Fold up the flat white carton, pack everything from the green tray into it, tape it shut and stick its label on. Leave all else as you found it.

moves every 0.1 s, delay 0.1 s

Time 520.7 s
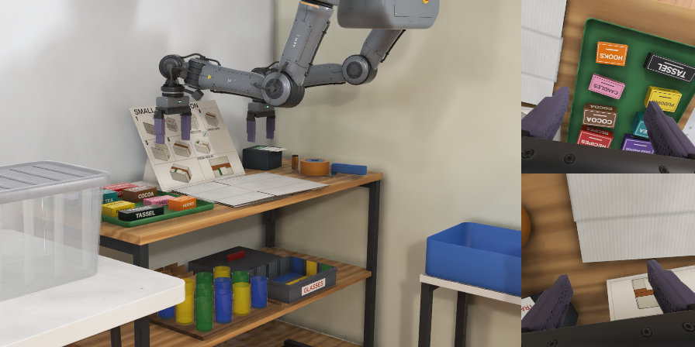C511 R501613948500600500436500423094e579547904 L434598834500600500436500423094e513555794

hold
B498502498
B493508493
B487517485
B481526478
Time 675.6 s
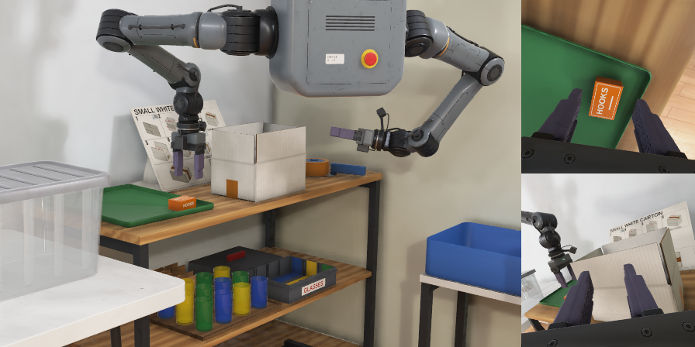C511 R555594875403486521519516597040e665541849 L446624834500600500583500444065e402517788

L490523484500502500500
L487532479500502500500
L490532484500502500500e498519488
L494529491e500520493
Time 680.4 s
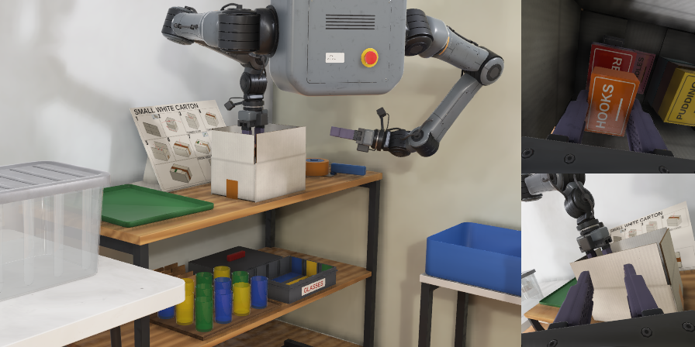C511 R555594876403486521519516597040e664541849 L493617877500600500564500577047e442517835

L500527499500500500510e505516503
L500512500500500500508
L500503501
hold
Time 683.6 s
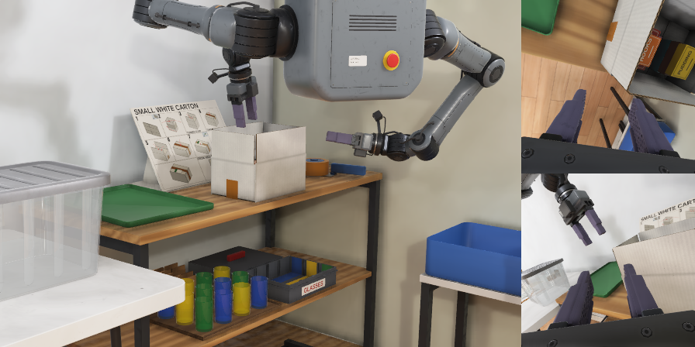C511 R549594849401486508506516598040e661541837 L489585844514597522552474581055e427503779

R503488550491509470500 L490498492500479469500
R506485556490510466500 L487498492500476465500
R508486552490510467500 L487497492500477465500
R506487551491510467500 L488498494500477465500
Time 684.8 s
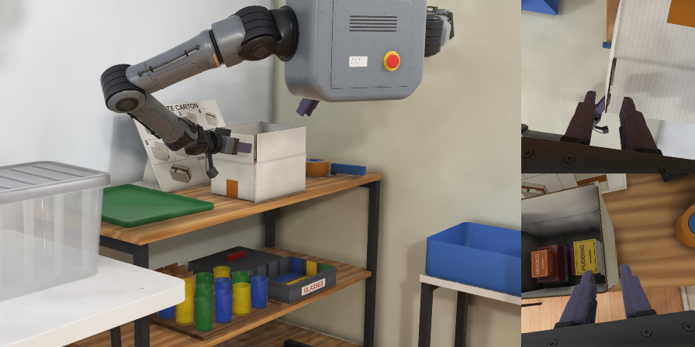C511 R529586913461589523561506579032e620511863 L488604843563518576423500564032e415552731

R455510528496503488500e411492507 L499500501
R462510524497503489500e411491497
R474506516498502493500e434492492
R488503506500500497500e472498495
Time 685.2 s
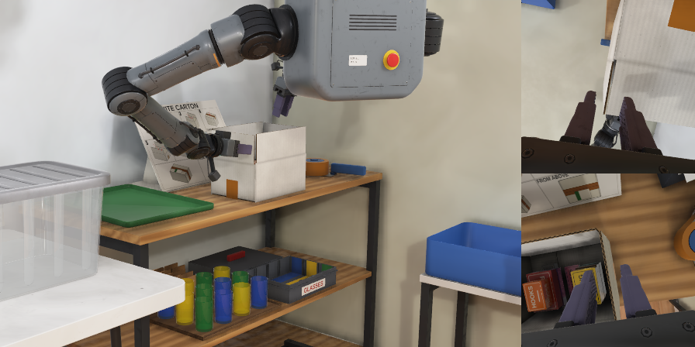C511 R513588924476595520565501576032e586507863 L487604843563517576423500564032e415552731

Re494501499
hold
hold
hold
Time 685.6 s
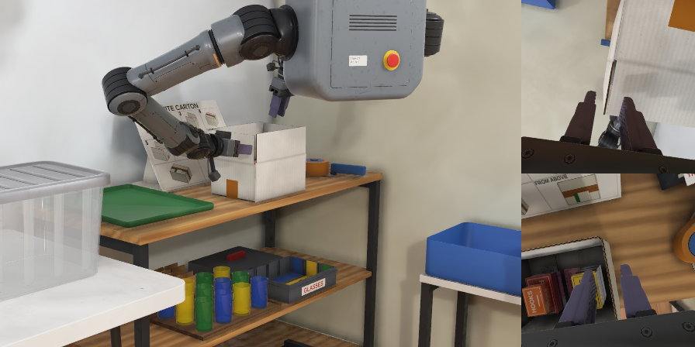C511 R513588924476595520564500577032e584507863 L488604843563517576423500564032e415552731

hold
R499501500
R499501500
hold
hold
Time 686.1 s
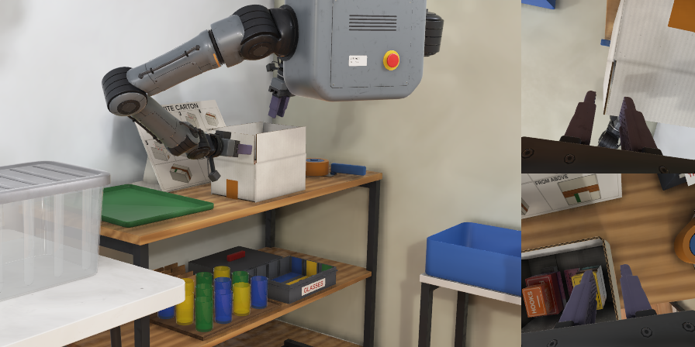C511 R512589924476595520564500577032e584507863 L488604843563518576423500564032e415552731

R499511501 L511500514
R497522503 L520500525500499500500
R496526504 L516500519
R496523503
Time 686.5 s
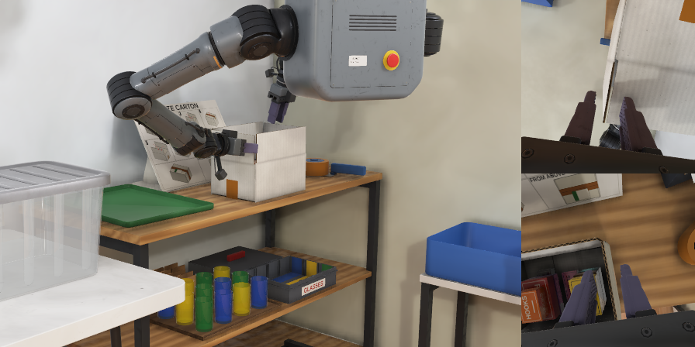C511 R512596926477595520564500577032e581512863 L494604851562517576423500563032e418556738

R497515501
R499505500 L500499499
R500500501
R500500500500500500468
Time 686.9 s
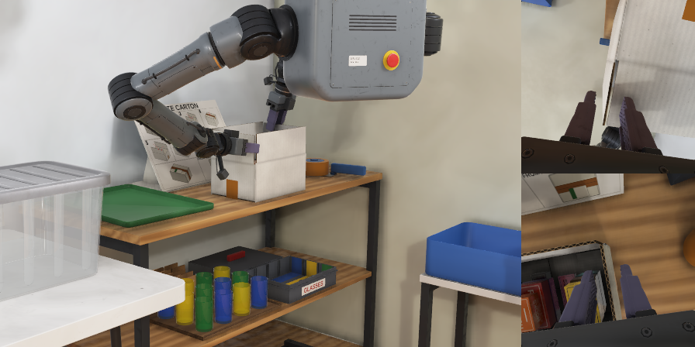C511 R511600926476595520564500577032e580514862 L493604850562517576423500563032e418556738

hold
R500500500
hold
hold
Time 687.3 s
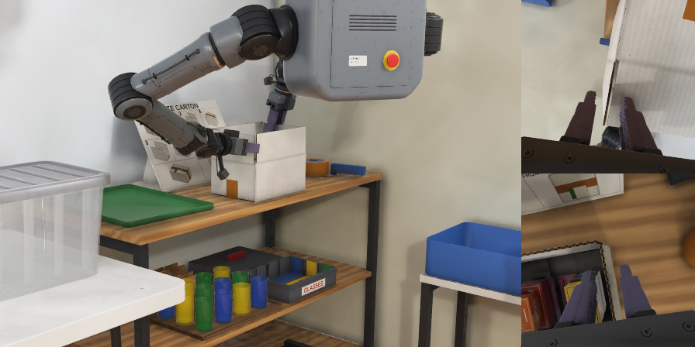C511 R511600926476595520564500577017e579514862 L493604850562518576423500563032e418556738

hold
hold
hold
L501500501
L506498507
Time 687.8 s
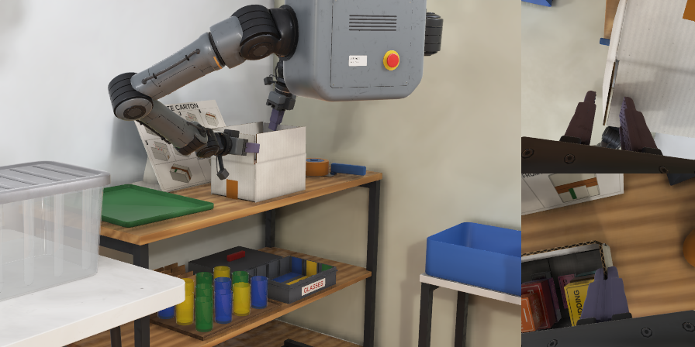C511 R511600926476595520564500577003e579514862 L493604850562518576423500563032e418556738

L511496514
L514494517
L513494516
L513499516
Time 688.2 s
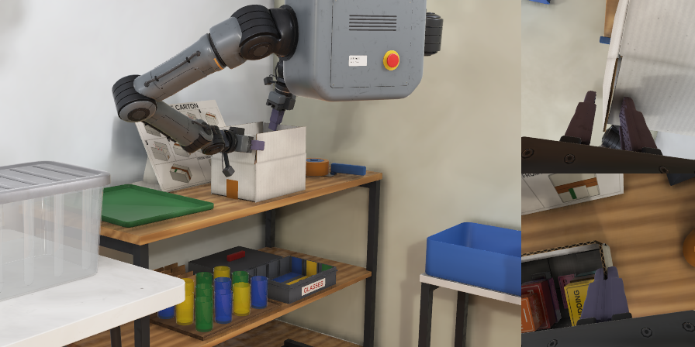C511 R511600926477595521564498577003e579514862 L498603856562518576423500563032e420558743

L513504517
L513509516
L512513515
L510516512
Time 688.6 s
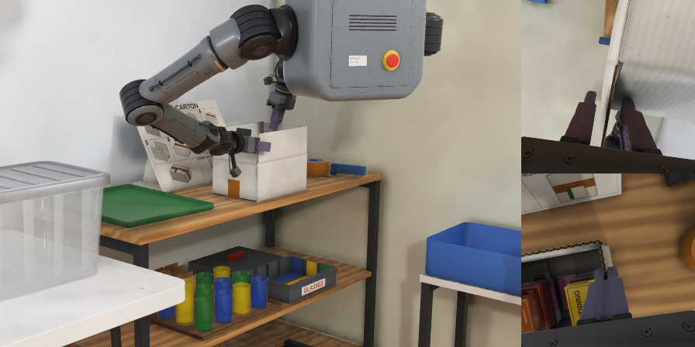C511 R511600926477595521564498577003e579514862 L503606862562518576422500563032e424562750

L509518510500500499468
L507520506
R498500498498500501527 L505518503e508506509
L502512501
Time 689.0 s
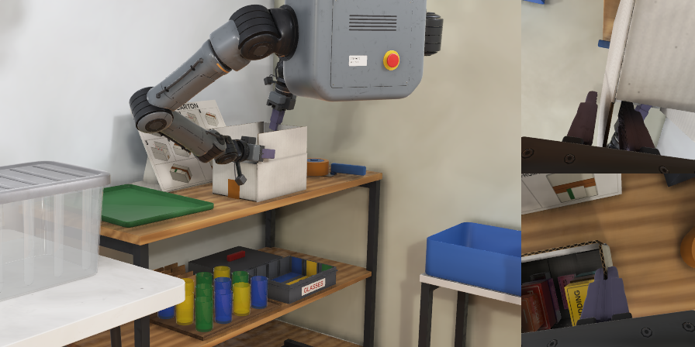C511 R511600927477595521564499577003e579514862 L506613866562517576422500563014e429566754

hold
L498505500499500501500
hold
hold
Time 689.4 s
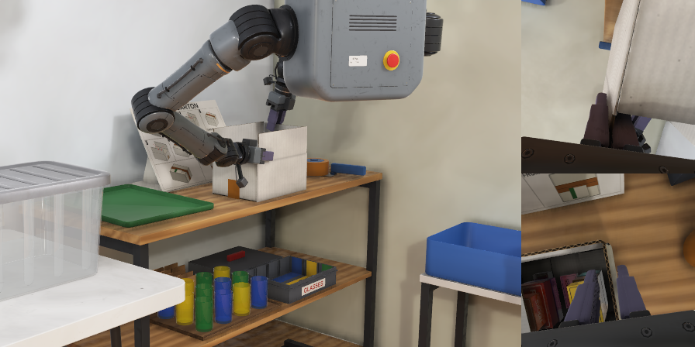C511 R511600926477595520564500577030e579515862 L507613866563516576423500563007e429566754

R500499500500501500540
R498499498500500500540
R496498496500500500540
R491497490500500500536
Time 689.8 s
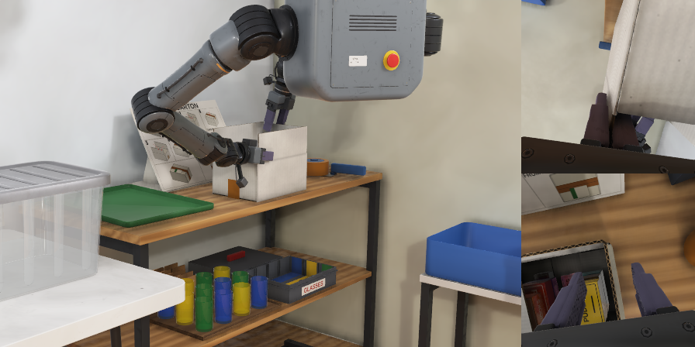C511 R510600925477595520564500577072e579514862 L507613866563516576423500564007e429566754

R486497484
R483498482
R483499482
R484499484
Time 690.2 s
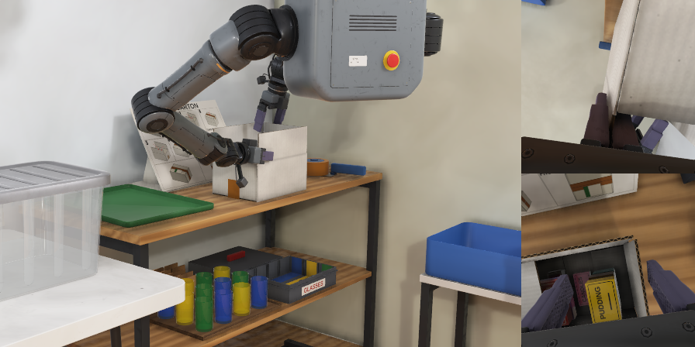C511 R503599918477595520564500577094e578513862 L507613866563516576423500564007e429566754

R485499486
R483501485
R482505483
R481510481
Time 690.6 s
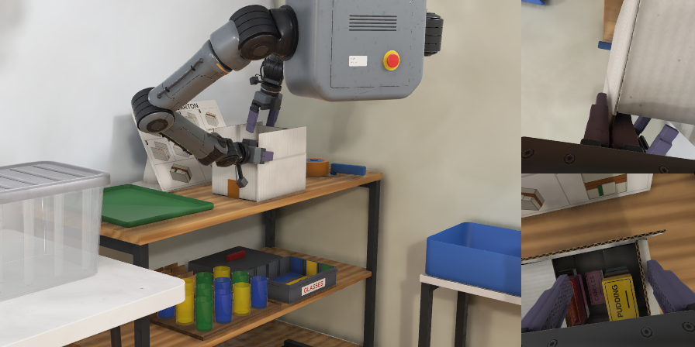C511 R497600912477595520564499577094e574514861 L507613866562516577422500563007e429566754

R481514481
R484518484
R486521486
R489523488
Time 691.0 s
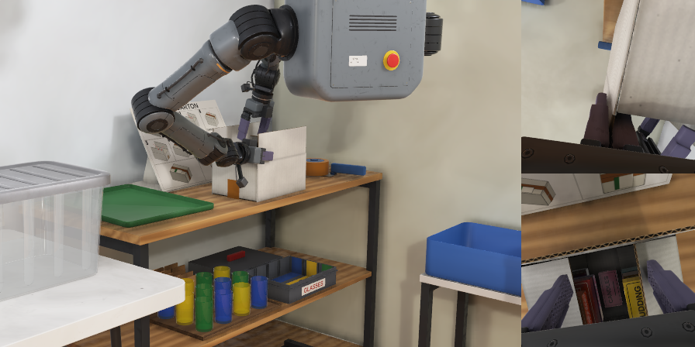C511 R491607905477595520564499577094e569518859 L507613866562516577422500563007e429566754

R491523490 L498505499499501501519
R494523493
R495520495
R498512497
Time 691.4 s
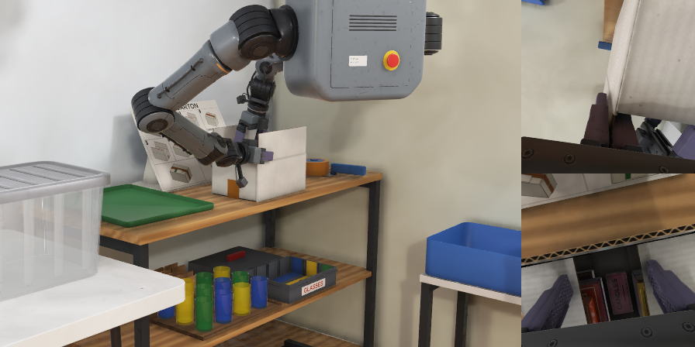C511 R488616902477595520564499577094e566524857 L506614866562517576422500563018e429566754

R499505498
L501500499500500500500
hold
hold
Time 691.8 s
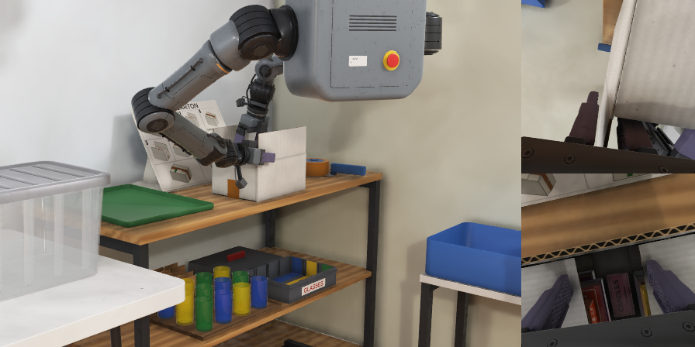C511 R488617902477595520564499577094e566524857 L507614866562517576423500563026e429566754

hold
L494484493500499500500
L489469487500498500474
L486469485
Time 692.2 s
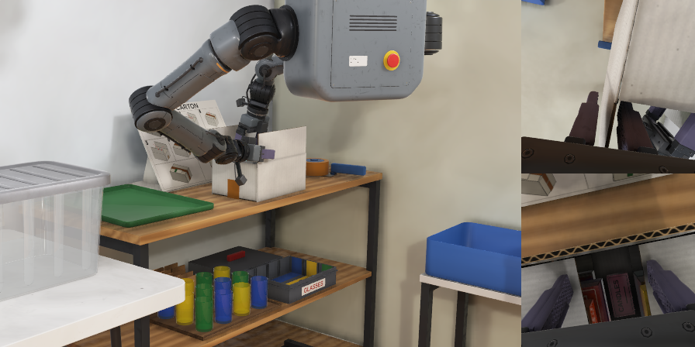C511 R488617902477595520564499577094e566524857 L504607863561517577422500562026e425563751

L489476486
L494487491
L497496498499500498500
L495500504493500491500
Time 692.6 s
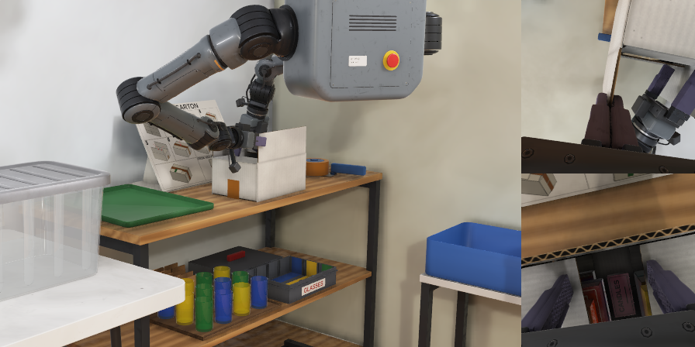C511 R488617902477595520564499577094e566524857 L501601860561518577421502562003e421559746

L490501509487500483500
L488503510484500479500
L488505510483499478500e504503507
L488506510483499478500
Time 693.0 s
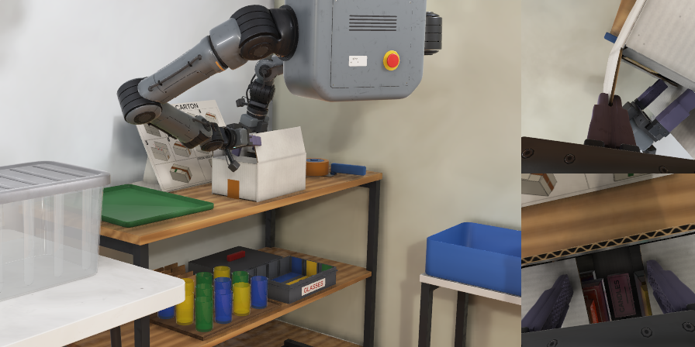C511 R488617902477595520564499577094e566524857 L496602863567516573427537558003e422560748

L489508510483499478500
L489510509482499478500
L490511509482499477500
L491512508482499477500
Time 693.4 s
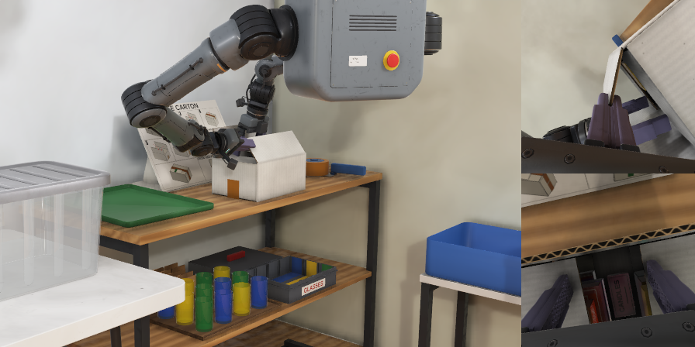C511 R488617902477595520564500577094e566524857 L492606867571512569446573543003e426564750

L493513507483499478500
L494514506483499478500
R501498499 L495514505484499479500
R504474497 L497509503490499487500
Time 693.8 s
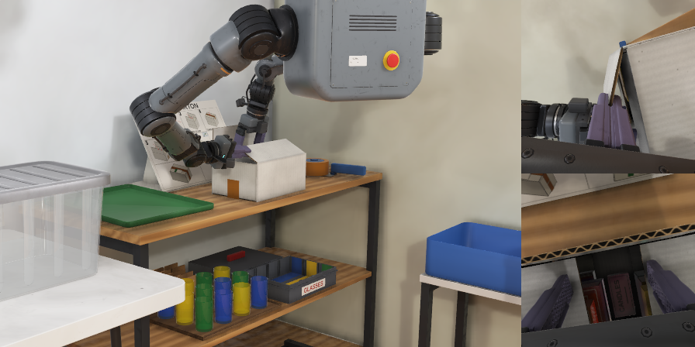C511 R488616902477595520564500577094e566524857 L489611869575506566474594521003e431569752

R506450495501500501460
R501441503505499507460 L500501501
R493448510510498512460 L500501501499499499500
R482463521513498517460e528487507
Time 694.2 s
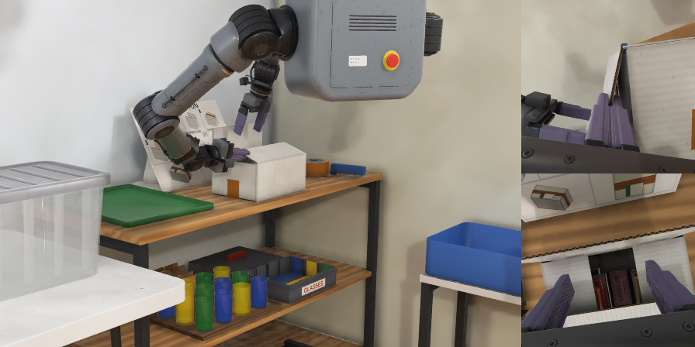C511 R488594903467590527563499578076e579512862 L489612869575505566477595519003e432570752

R473480528514498518460e515503504
R476501530509499511469e496513499
R482517526504500504500
R493518511
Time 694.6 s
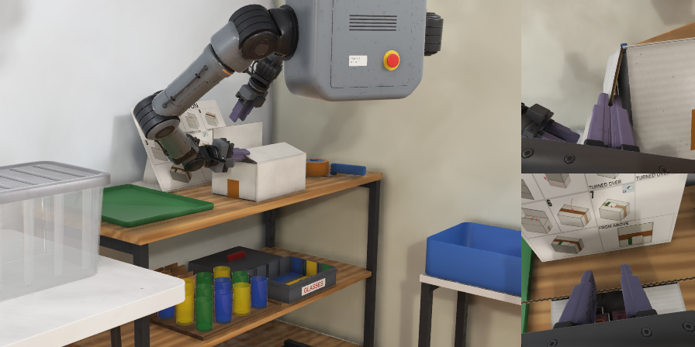C511 R477592914452579538562500579030e578515862 L489612869575505566477595519003e432570752

R507513497
R517508489
R520506485
R522510484499500500500
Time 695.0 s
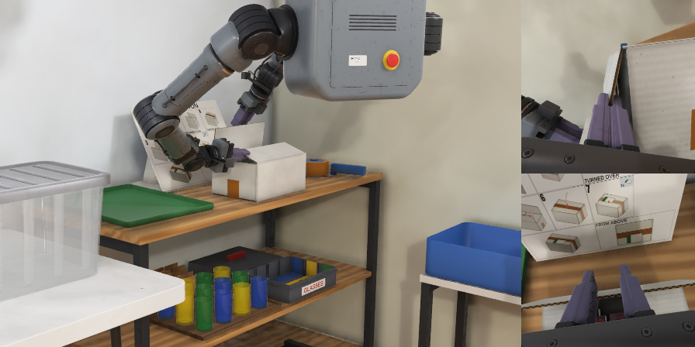C511 R483595911452578539562499579031e584517864 L489612869575505566477595518003e432570752

R522515484
R520521485
R517525488
R514524490
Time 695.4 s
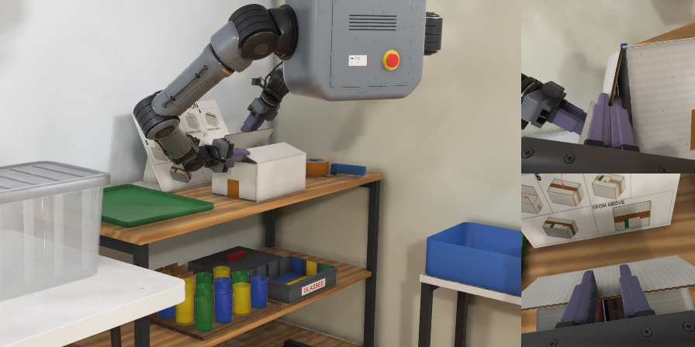C511 R490602905451578539562500578030e593519865 L489612869575505566477595518003e432570752

R514523489
R513522491
R510523493
R507521495
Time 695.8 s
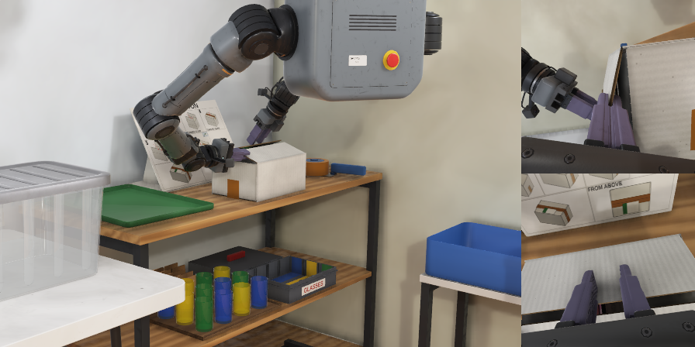C511 R494610902451578538562500579030e596523865 L489612869575505566477595518003e432570752

R504516497 L501499500501499501500
R500502500 L502494499508499509500
R496486503 L505488497515499518531e487487496
R489477509 L507485495519499524500
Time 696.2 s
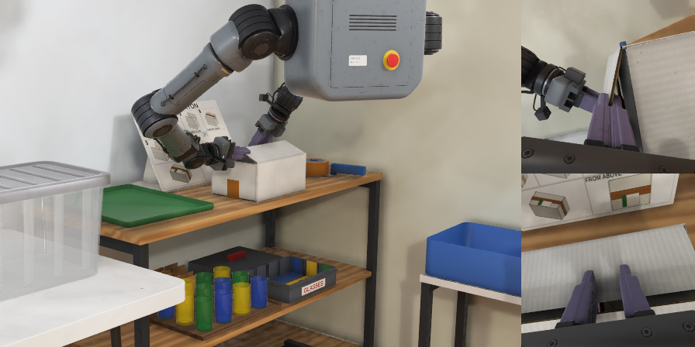C511 R494609902451579538562500579030e596523865 L490609868573508568463588529003e429567752

R485478512 L509485494520500525500
R490486508 L506491496513500515500
R496495504 L501497497
R495495505 L491500486500500500500
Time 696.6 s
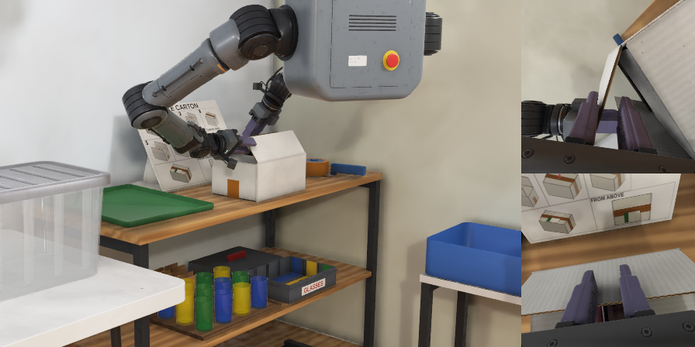C511 R490603905452579538562500579030e592520865 L492605866570512570444569545034e425563749

R490488507 L480500474
R491473505 L474500469
R499464497498500501530e505479501 L476497471499499500500
R512475473484502506500e527488503 L486479484497495502500e492492484
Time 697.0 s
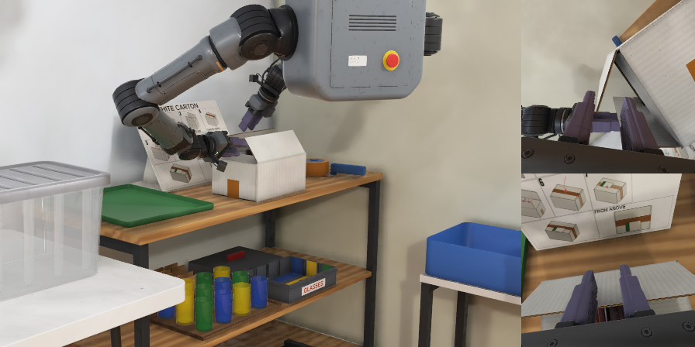C511 R487592906451579537562501579030e591515865 L482605854570513571443570543034e419559737

R522492447469504512500e547506503 L493462499494491505526e484475485
R527500436462505515500e557519500 L490461513489485508500e484470497
R526499434461505516500e558524495 L481466525486480510500e490475508
R526498435461505516500e556528490 L476477533485477512500e496482522
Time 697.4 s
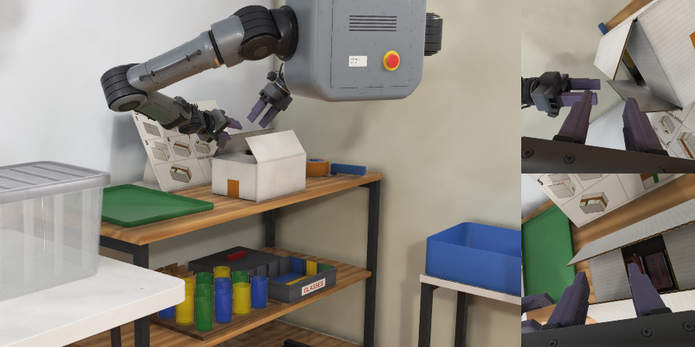C511 R498590881436577500561551560061e614520865 L477589859551531580428567519055e414548735

R525496435460505516500e554530485 L474485535486478512500
R521496433461505516500e549532481 L483492523491486507500
R514496432463504515500e540533479
R505499430466504514500e526533481 L499501499499499501500
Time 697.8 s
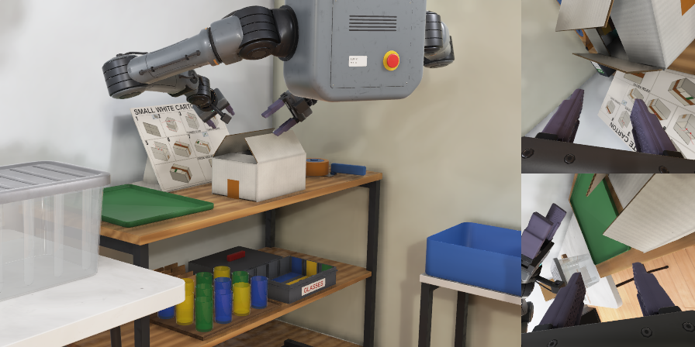C511 R507588852420550468548586514060e635534857 L469585869529547583420560494060e414544744

R496500432469504513500
R490499434471503512500
R488499435473503512500
R487500436473504511500
